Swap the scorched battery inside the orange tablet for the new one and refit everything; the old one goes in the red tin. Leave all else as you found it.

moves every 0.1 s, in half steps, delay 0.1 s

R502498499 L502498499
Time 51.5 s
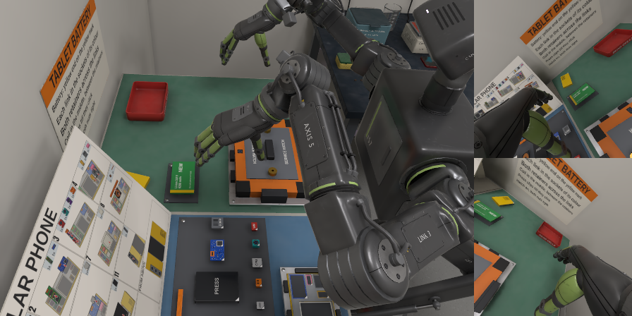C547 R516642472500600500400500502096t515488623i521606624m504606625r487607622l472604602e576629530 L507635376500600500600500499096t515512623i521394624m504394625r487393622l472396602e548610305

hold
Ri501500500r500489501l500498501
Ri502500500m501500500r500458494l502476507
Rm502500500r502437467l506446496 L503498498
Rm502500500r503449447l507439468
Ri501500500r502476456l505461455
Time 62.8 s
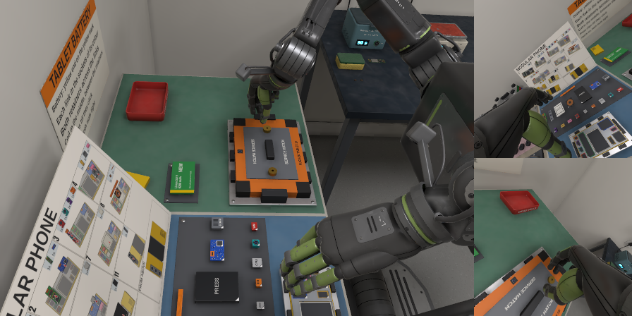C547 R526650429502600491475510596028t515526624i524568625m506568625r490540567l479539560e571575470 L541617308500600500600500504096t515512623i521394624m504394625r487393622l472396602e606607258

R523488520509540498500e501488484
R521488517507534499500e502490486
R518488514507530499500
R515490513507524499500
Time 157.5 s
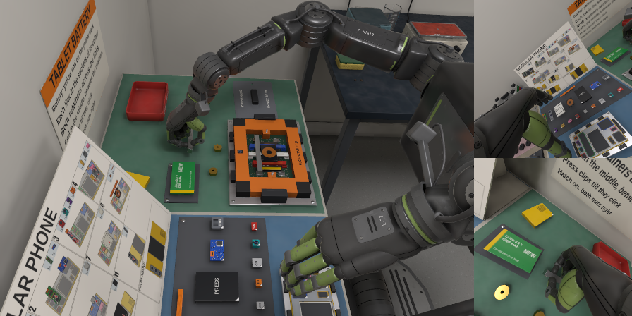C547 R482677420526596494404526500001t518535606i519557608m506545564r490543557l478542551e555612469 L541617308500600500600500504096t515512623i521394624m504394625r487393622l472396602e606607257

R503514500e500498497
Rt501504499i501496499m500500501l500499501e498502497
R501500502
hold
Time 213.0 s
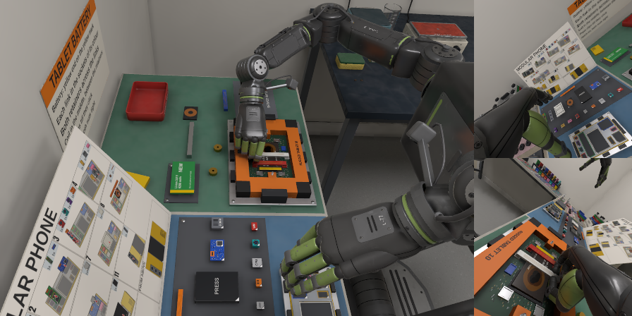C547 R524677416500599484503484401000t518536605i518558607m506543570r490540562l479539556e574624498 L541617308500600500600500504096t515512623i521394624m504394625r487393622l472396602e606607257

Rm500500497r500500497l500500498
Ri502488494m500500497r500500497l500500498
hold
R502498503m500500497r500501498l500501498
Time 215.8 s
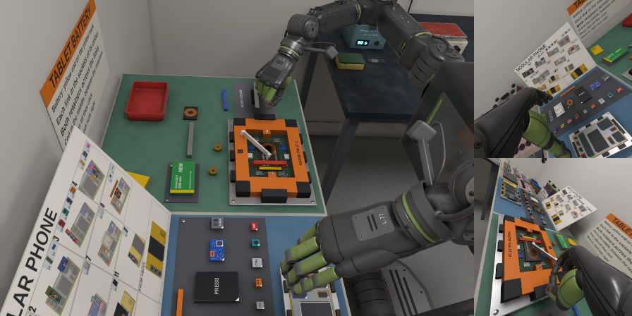C547 R536661452488598484434480428000t518540606i519552606m506544565r490542557l479541553e620620520 L541617308500600500600500504096t515512623i521394624m504394625r487393622l472396602e606607258

R506498518t500499500i500501501
Rt501504497i501497498m500501501r500500502l500500501
R499500498500500500500t501506496i501495497m500500498r500500498l500500498
R495498486503500500500t501504498i500497499r500500498l500500498
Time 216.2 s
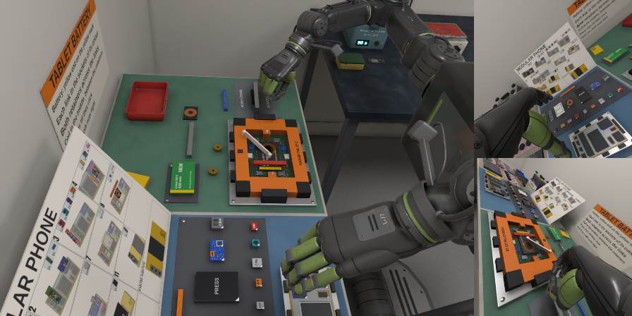C547 R537661454487598484430479431000t517540606i520551607m506543573r490540565l479539559e623621520 L541617308500600500600500504096t515512623i521394624m504394625r487393622l472396602e606607258

R490498467507502499500t500497499i499504500m499500500r500501500l500500499
R481500446513502497500t500492500i498510500m500500502r500500502l500500501
R474504427518502497500t500491501i498511501
R468504413520502497500t500493501i499508501
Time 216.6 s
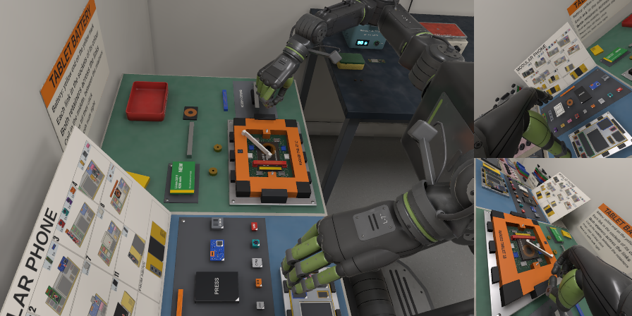C547 R533661444488599493429487431002t517534606i518560607m506543574r490540565l478539559e609619518 L541617308500600500600500504096t515512623i521394624m504394625r487393622l472396602e606607258

R465504409520502497500r500500501l500500501
R467508415519504498500e386476444
R475516428519504498500e403476441
R486524453512502499500
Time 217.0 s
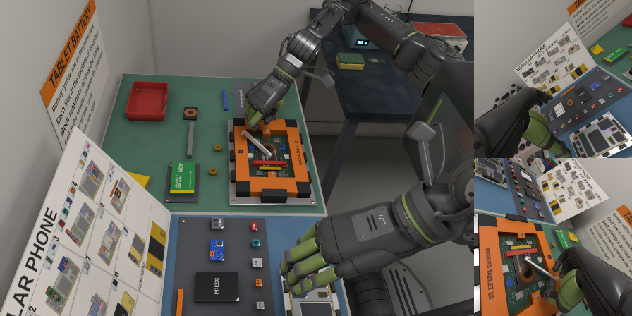C547 R526664426491599508427499431007t517531606i518563608m506543574r490540566l478539560e584614506 L541617308500600500600500504096t515512623i521394624m504394625r487393622l472396602e606607257

R497530480
R502520499
R502508503
hold
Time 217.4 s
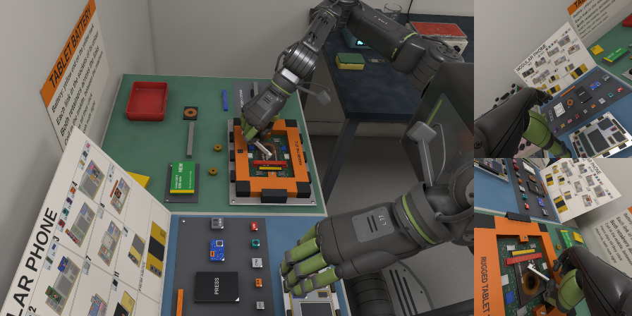C547 R525668423491599510427500431007t517531606i518563608m506543574r490540566l478539560e581615504 L541617308500600500600500504096t515512623i521394624m504394625r487393622l472396602e606607258

hold
hold
hold
hold
R504512502501500502500
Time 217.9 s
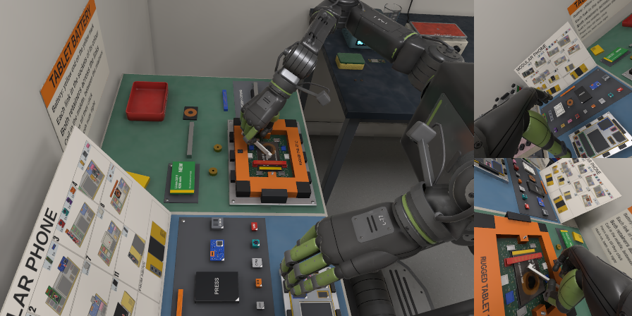C547 R525668423491599510427500431007t517531606i518563608m506543574r490540566l478539560e581615504 L541617308500600500600500504096t515512623i521394624m504394625r487393622l472396602e606607258

R505524504
R505524504
R504516502
R503510500
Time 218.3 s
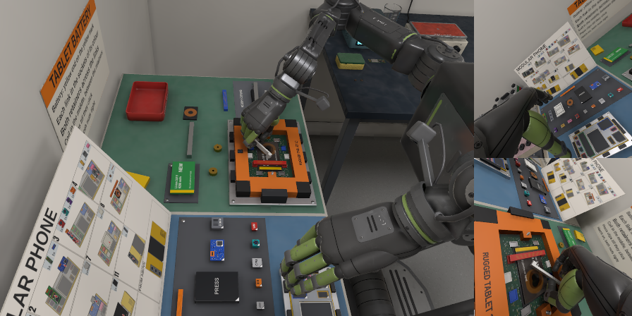C547 R525673424491599510427500431007t517531606i518563608m506543574r490540566l478539560e581617504 L541617308500600500600500504096t515512623i521394624m504394625r487393622l472396602e606607258

R503506500
hold
hold
hold
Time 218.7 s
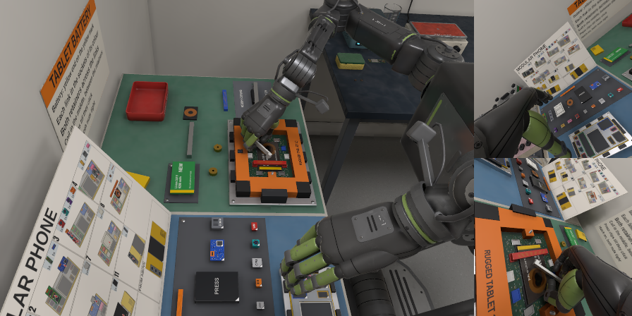C547 R526674424490599510427500431007t517531606i518563608m506543574r490540566l478539560e581618504 L541617308500600500600500504096t515512623i521394624m504394625r487393622l472396602e606607258

Rt500505500i500495500
hold
Ri501495500
Rt500502500i501495500
Ri501495500
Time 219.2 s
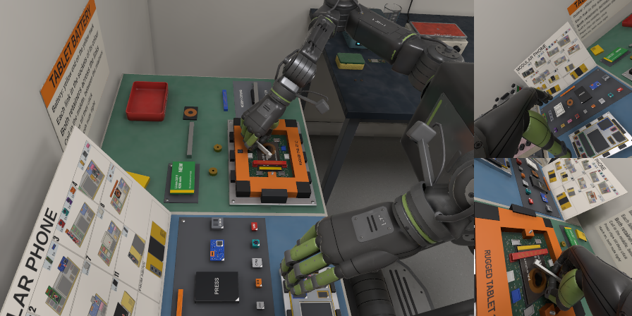C547 R526674424490599510427500431000t517536607i519557608m506543574r490540566l478539560e581618504 L541617308500600500600500504096t515512623i521394624m504394625r487393622l472396602e606607258

Rt500496500i500495500
Rt500498499i500499499
Rt500502498i500497498m500500499r500500498l501500499
Rt501506498i501496497m500500497r500500497l501500497
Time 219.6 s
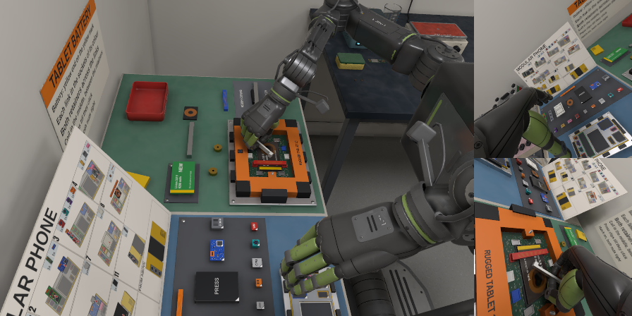C547 R526674424490599510427500431000t517535606i519553607m507543574r490540566l478539559e581618504 L541617308500600500600500504096t515512623i521394624m504394625r487393622l472396602e606607258

hold
Rm500500497r500500497l501500497
Rm500500497r500500497l501500498
Rm500500497r500500497l500500498
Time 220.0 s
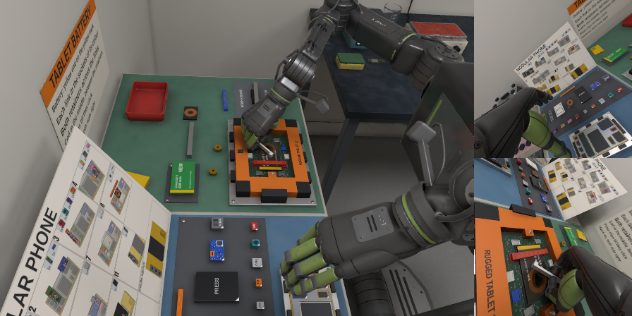C547 R526674424490599510427500431000t518537605i519553607m507543570r490540562l479539556e581618504 L541617308500600500600500504096t515512623i521394624m504394625r487393622l472396602e606607258

Ri500496499m500500497r500500497l500500498
hold
Rt500504498i501496498m500500497r500501497l500501498
Rl501499500
hold
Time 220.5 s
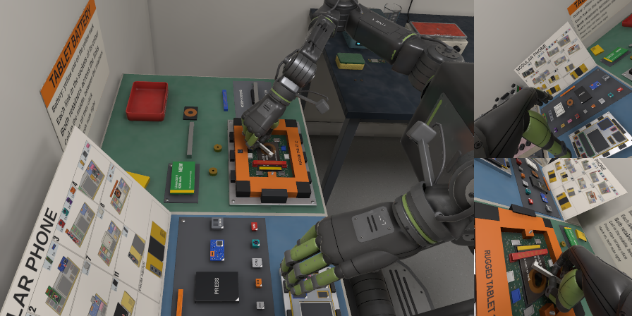C547 R526674424490599510427500431000t518537606i519552608m507543566r491541558l479539553e581618504 L541617308500600500600500504096t515512623i521394624m504394625r487393622l472396602e606607258

Rl501499500
Rl501499501
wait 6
R501478502
R499456498
R485440491499492498500
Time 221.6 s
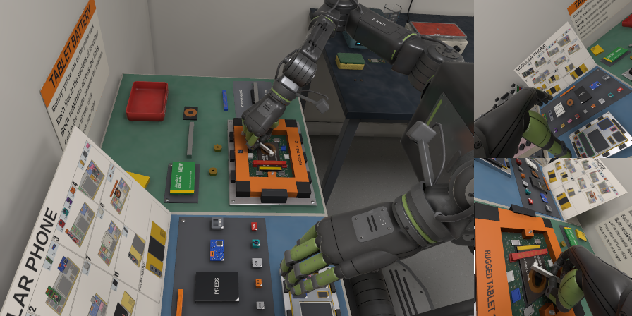C547 R525671424490599510427500431000t518537606i519552607m507543565r491541558l480538554e581616504 L541617308500600500600500504096t515512623i521394624m504394625r487393622l472396602e606607258

R468436482498482497500
R443456468499468496500
R421482457498456494500
R410498453497452492500e432504429
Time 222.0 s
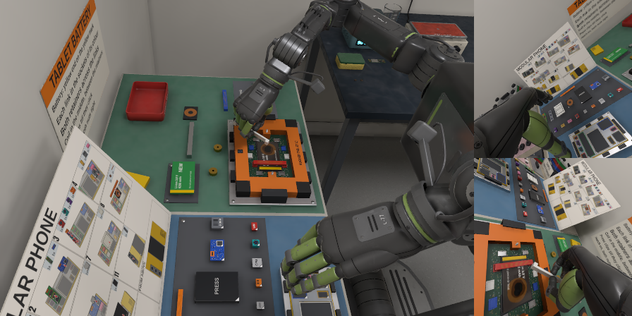C547 R516661418492599508441502419000t518537606i519552607m507543565r491541558l480538554e572613496 L541617308500600500600500504096t515512623i521394624m504394625r487393622l472396602e606607258

R409500454498454494500
R416498457496456495500
R424496460496458495500
R437498468498464497500
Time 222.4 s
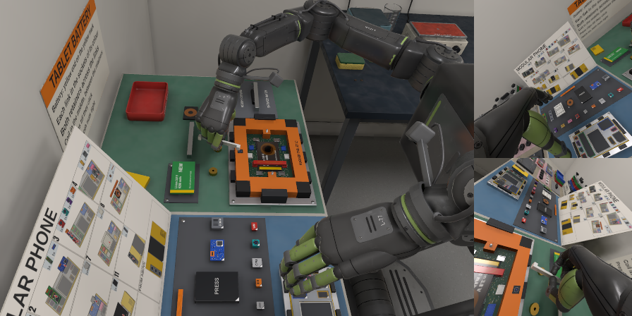C547 R497661407496600503472502404000t518537606i519552607m507543565r491541558l480538554e558617476 L541617308500600500600500504096t515512623i521394624m504394625r487393622l472396602e606607258

R457502477497476500500
R469502486498482501500
R473500491499484498500
R471500489499484498500
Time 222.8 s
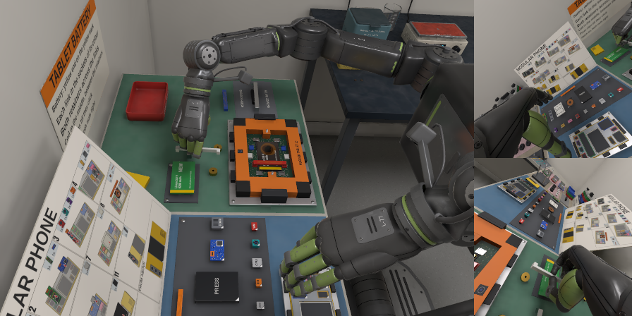C547 R487662402498600501491501400000t517537606i519552607m507543565r491541558l480538554e552619460 L541617308500600500600500504096t515512623i521394624m504394625r487393622l472396602e606607258

R472502486500484500500
R481520489500486500500
R494548492500492500500
R496560498
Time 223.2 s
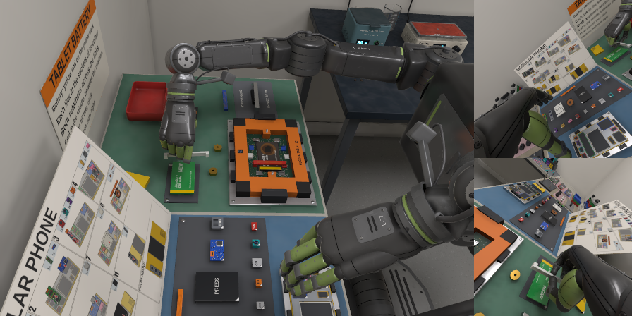C547 R482665398499600500502500400000t517537606i519552607m507543565r491541558l480538554e549621444 L541617308500600500600500504096t515512623i521394624m504394625r487393622l472396602e606607258

R492546503500500500500e501512423
R497522502e505498415
Re504496456
R504498502
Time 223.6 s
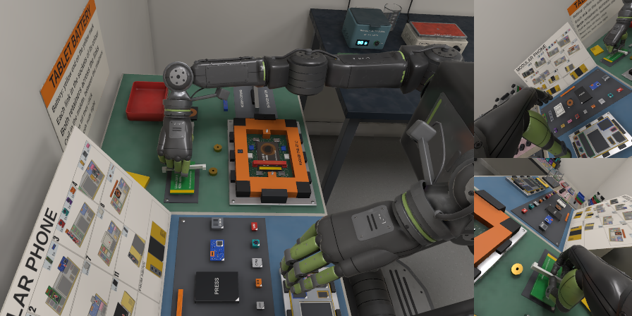C547 R481674398500600500503500400000t517537606i519552607m507543565r491541558l480538554e550623431 L541617308500600500600500504096t515512623i521394624m504394625r487393622l472396602e606607257

hold
hold
hold
hold
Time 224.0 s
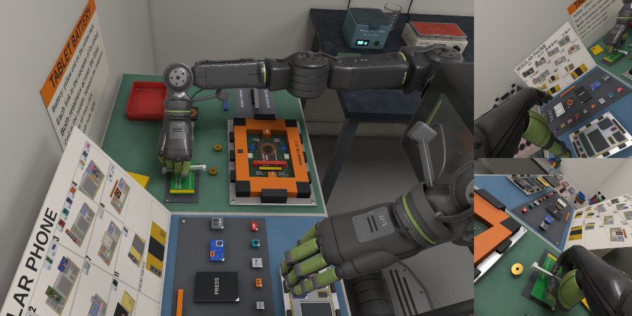C547 R481674398499600500503500400000t517537606i519552607m507543565r491541558l480538554e550623431 L541617308500600500600500504096t515512623i521394624m504394625r487393622l472396602e606607258

hold
Re503500488
hold
hold
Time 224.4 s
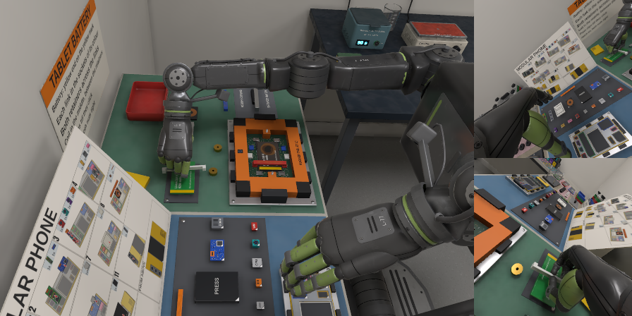C547 R481674398499600500503500400000t517537606i519552607m507543565r491541558l480538554e550622430 L541617308500600500600500504096t515512623i521394624m504394625r487393622l472396602e606607258

R505498504
R502498503
R500498503501506502500e494510551
R502500506500512500500e493514596
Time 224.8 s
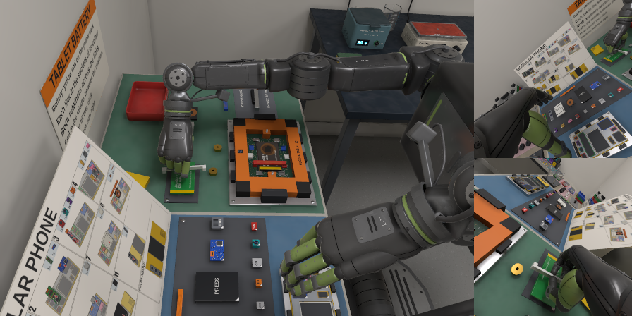C547 R480674398499600500502500400000t517537606i519552607m507543565r491541558l480538554e550623434 L541617308500600500600500504096t515512623i521394624m504394625r487393622l472396602e606607258

R508498504498514501500
R510500503498514501500
R506500501500516500500
R501500502500524500500
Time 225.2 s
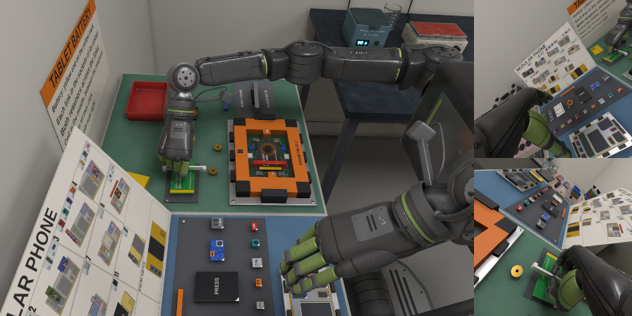C547 R481674399499600501492501400000t517537606i519552607m507543565r491541558l480538554e550625450 L541617308500600500600500504096t515512623i521394624m504394625r487393622l472396602e606607257

R500500503500528500500
R501500504497530500500
R502500503497524500500
R502502503e501492512
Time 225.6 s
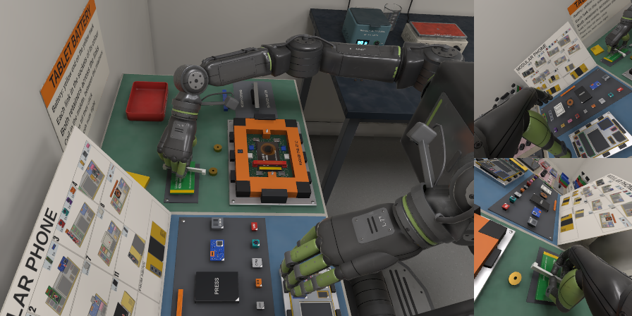C547 R481675399500600500471500404000t517537606i519552607m507543565r491541558l480538554e551625458 L541617308500600500600500504096t515512623i521394624m504394625r487393622l472396602e606606257

R503502500e501492502
R501502502501500502500e502502499
R501502502
R502504503
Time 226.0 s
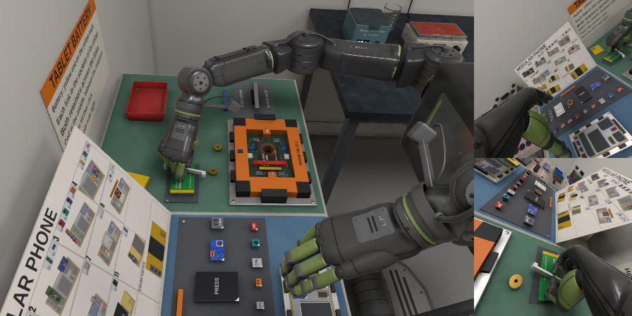C547 R481676399499600501469500405000t517537606i519552607m507543565r491541558l480538554e552625459 L541617308500600500600500504096t515512623i521394624m504394625r487393622l472396602e606606257

hold
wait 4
R501498502
hold
hold
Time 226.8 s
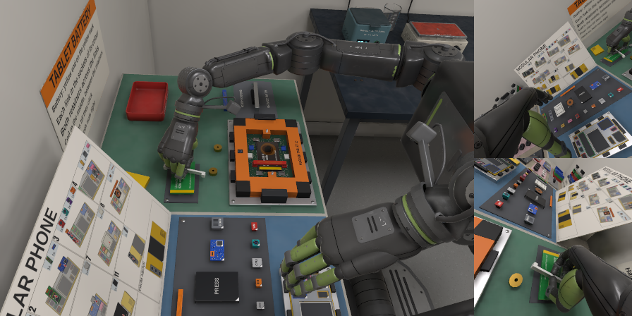C547 R481676399499600501469500405000t517537606i519552607m507543565r491541558l480538554e552625458 L541617308500600500600500504096t515512623i521394624m504394625r487393622l472396602e606606257

R500498500t500503498i500497498l499500500
R500496500499500498500t500501499i500499499l499500500
R502496499t500499500i500501500l501500500
R503496500t500497500i500503500l501500500
R501492502t500494501i500505500
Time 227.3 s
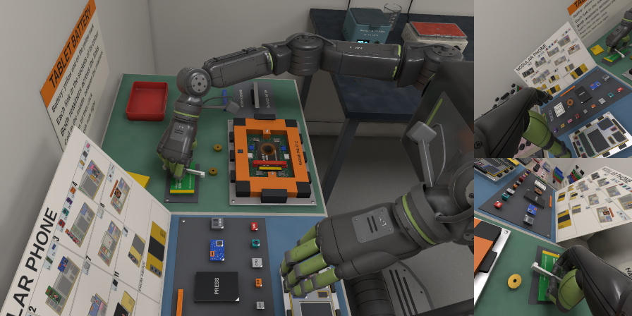C547 R480676398500600500469500405000t517536605i519553608m507543565r491541558l479538554e551625457 L541617308500600500600500504096t515512623i521394624m504394625r487393622l472396602e606606257

R501488504t500490501i499513500m500500504r500500502l500500503
R502484503t500494501i498511500m500500506r499501505
R504480502t500498500m500500506r500499506
R503476500i499502500m500500505r500499504
